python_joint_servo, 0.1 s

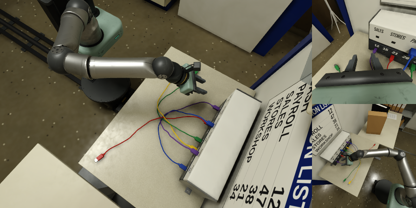R joints 56 75 92 88 107 -40 -3, 746 -21 927, 66 45 -60, 56 -83 0, 42. Torso joints 382. Base. Camera 758 -433 1569, -19 34 -92, 83 55 3
arm.servo_j([0.979, 1.307, 1.612, 1.532, 1.873, -0.695, -0.050])
arm.gripper.move(0.042)
torso.move(0.382)
base.move(0.000, 0.000, 0.000)

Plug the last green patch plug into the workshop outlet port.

arm.servo_j([0.970, 1.379, 1.659, 1.562, 1.934, -0.745, -0.215])
